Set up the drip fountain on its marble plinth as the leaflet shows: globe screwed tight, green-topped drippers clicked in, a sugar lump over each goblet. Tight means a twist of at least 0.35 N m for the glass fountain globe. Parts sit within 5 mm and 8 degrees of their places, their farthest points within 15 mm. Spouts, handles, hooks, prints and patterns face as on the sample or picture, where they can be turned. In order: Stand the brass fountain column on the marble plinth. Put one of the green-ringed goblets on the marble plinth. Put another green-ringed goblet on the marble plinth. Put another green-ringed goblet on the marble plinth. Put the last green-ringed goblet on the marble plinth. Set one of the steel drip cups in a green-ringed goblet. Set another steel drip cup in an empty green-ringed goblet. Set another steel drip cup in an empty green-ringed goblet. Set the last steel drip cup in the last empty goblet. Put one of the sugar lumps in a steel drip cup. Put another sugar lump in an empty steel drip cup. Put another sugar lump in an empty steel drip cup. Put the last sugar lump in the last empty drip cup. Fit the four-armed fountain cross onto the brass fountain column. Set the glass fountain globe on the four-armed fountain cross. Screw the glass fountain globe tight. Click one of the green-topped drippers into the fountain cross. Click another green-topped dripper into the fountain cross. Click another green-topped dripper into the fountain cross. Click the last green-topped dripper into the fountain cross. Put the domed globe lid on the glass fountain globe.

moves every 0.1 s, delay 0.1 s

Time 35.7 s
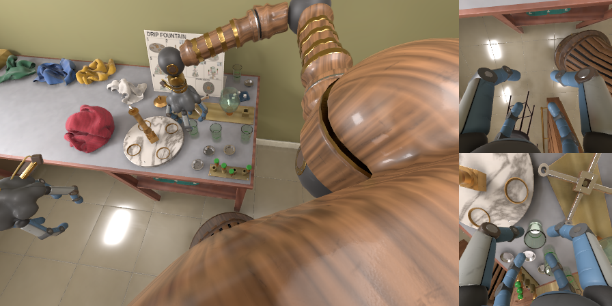C562 R456656378500600500599500511072t500455679i546500679m500546679r455500679e556557390 L368639275500600500583500555090t500555679i555500679m500445679r445500679e339558175

R501507499
R501514499
R502518499
R502518499501500500500e498516500
R501515500e497515500
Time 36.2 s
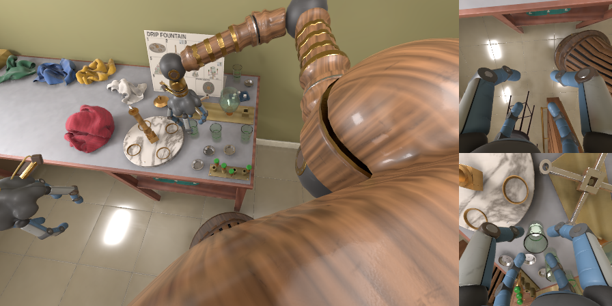C562 R456663377500600500599500511072t500455679i546500679m500546679r455500679e555562390 L368639275500600500583500555090t500555679i555500679m500445679r445500679e339558175

R501510499e497509500
R502505500e497504500
Re499503500
hold
hold
